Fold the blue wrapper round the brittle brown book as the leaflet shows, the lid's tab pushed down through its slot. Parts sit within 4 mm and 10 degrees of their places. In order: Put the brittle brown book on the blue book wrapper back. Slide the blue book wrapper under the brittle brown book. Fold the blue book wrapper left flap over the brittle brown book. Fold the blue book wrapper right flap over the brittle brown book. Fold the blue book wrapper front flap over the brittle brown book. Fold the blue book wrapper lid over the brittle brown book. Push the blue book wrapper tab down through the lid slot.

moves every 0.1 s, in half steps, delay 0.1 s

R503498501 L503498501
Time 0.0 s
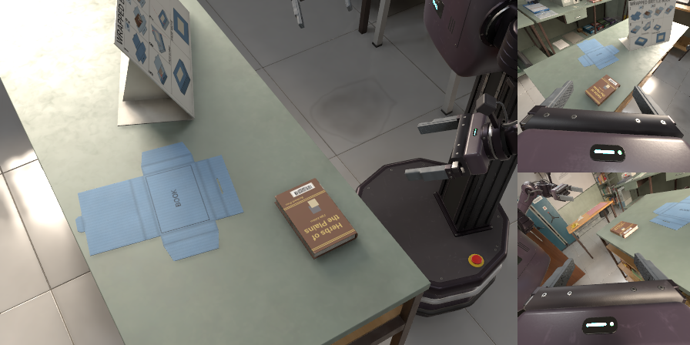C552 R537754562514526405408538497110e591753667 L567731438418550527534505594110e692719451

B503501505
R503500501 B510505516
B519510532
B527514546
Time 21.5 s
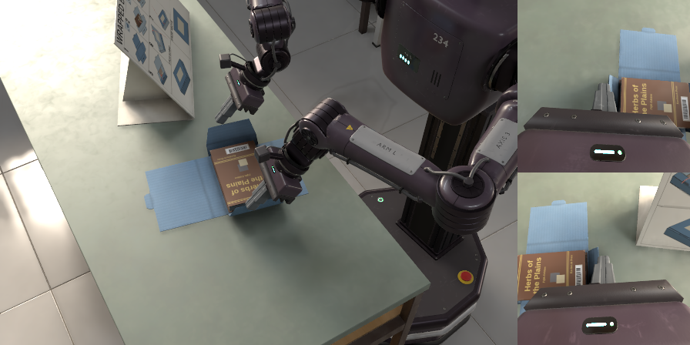C552 R473788510441579482471500596000e495712591 L491788449441579483472500596000e582724407

R500498511 L506498487
R496500525 L510500475
R494502532 L514502467
R492502532 L514504467
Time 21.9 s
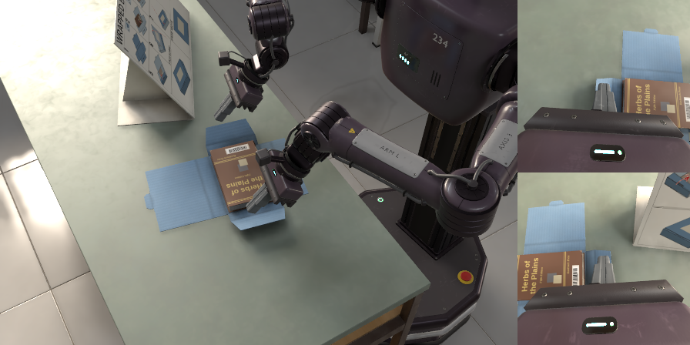C552 R471788515441579482471500596000e499714598 L492788445441579483471500596000e586724404

R497502520 L509502478
hold
hold
R502498499
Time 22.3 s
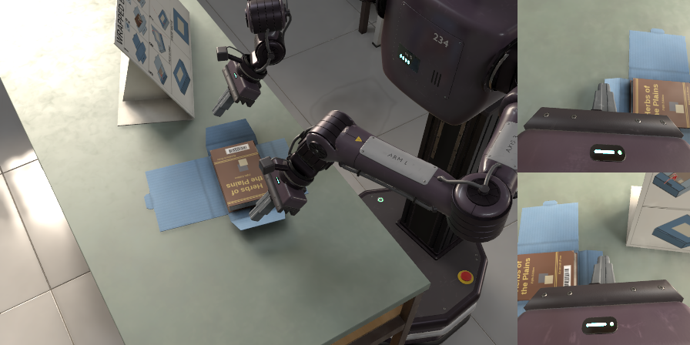C552 R470789517441579482471500596000e502716601 L493788442441579483471500596000e588724402

R502498499500500500540 L503500501500502500500
R503498497497500499540 L504500501498512501500
R502498493497500497540 L506504498499524503500
R500498489496500495540 L505506496501532504500
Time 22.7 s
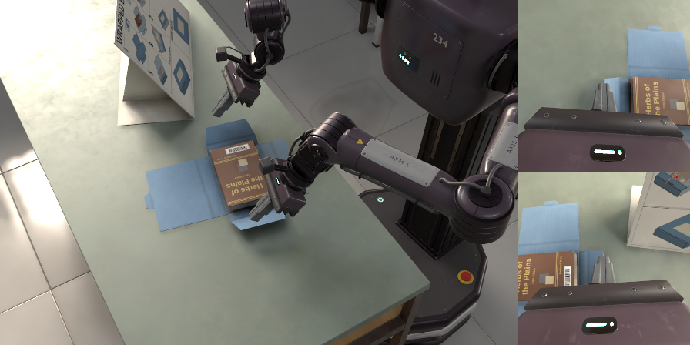C552 R470789517442579481471502596006e502716602 L493789442439578488481500598000e591725400

R499498485494500496540 L505508496501536502500
R500498487494500496540 L505508496499536503500
R500498489494498496540 L506506498499536504500
R500498489494498494540 L506506500501536504500
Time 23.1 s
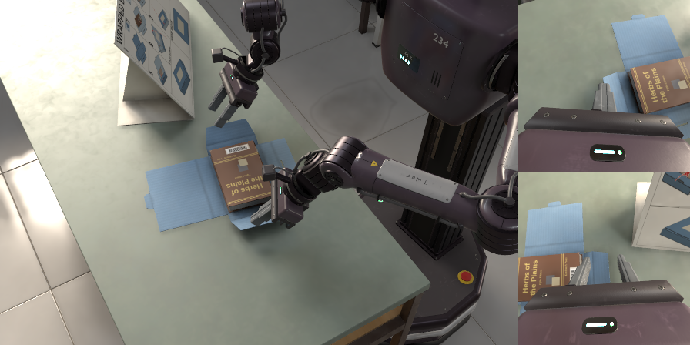C552 R470789514445581478471507595064e502716602 L493791441437577505508500600000e600725396

R500498489494500494540 L506506498501536504500
R500498489494500496532 L508506497501536504500
R500498487494500496500 L508506497501536504500
R500498487494500496500 L508508497503536503500
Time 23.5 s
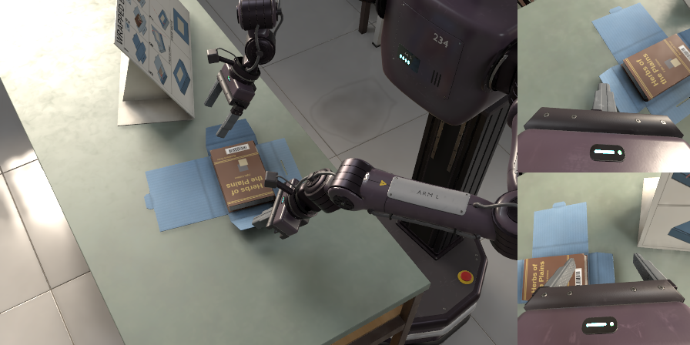C552 R469789511449582474471512595110e503716603 L494793441439576523535500594000e605726394

R500498489494498496500 L508508497503536501500e502496499
R500498489494498496500 L509508497501536502500e492490501
R500500489494500496500 L508506499501536504500
R500498487492500496500 L510506499503536503500
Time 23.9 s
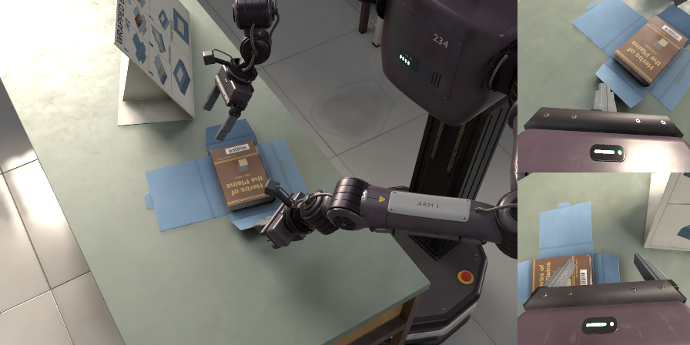C552 R469789509452582470471517594110e503717603 L496795440446574540560500580000e605725394

R500496487492500494500 L509506497503536501500
R500498489494500494500 L509508497501534502500
R500498489494500496500 L509508497501534502500
R500498489494500496500 L511508496503536501500
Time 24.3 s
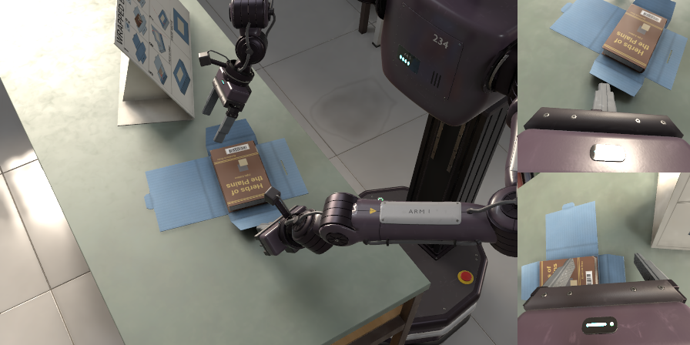C552 R468789506455583466472523593110e504717604 L497797440458573554579500561000e600723396

R500500489494500496500 L511506496503534501500
R501512491495500498500 L508510497501524502500
R501526496 L506516500500512500500
R502538499 L505520502
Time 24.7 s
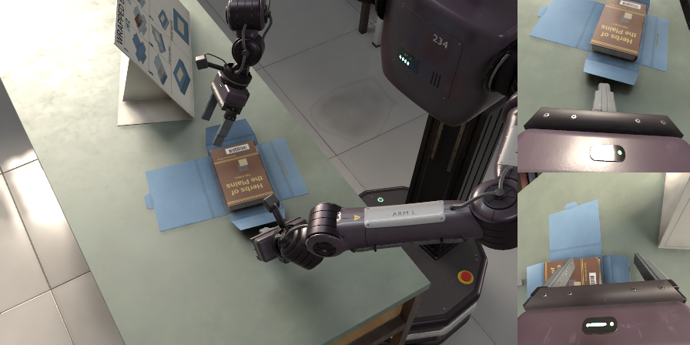C552 R467792504457582463473527592110e503718604 L499799439469572562589500545000e595722398

R504540499 L503520503500502500500
R507520489e483496483 L497508516
R510496480e479490476 L494494530
R510476475e479486471 L493478534
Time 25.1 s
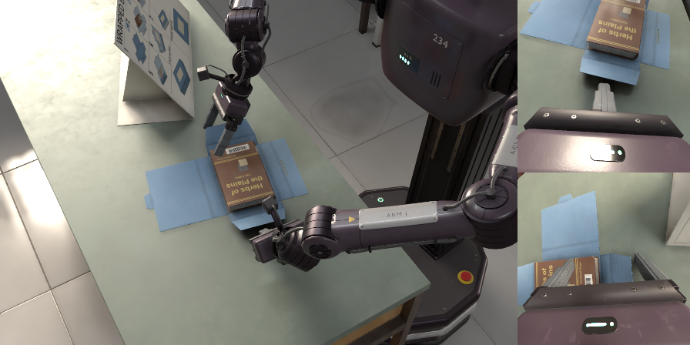C552 R468797502457582463472527592110e501718601 L498801443469572562590500544000e593723399

R511464473 L494468532
R514458467 L494464530
R514464463 L494468530
R515472459 L493474534
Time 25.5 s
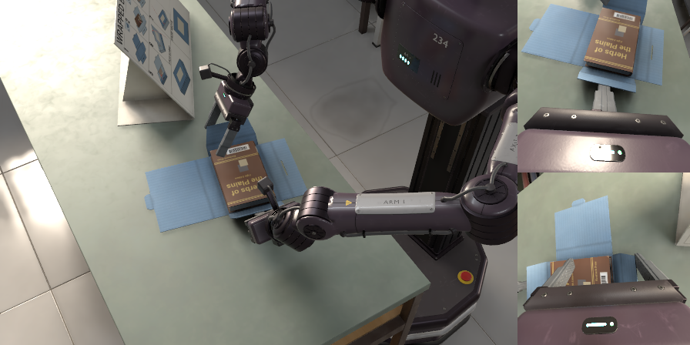C552 R471789495457582463472527592110e497714594 L496795450469572562590500545000e592721400

R514478457499500498500 L491482539
R514488457501498496500 L489490542
R513496459504498494500 L491496541
R513504464506498494500 L492502537
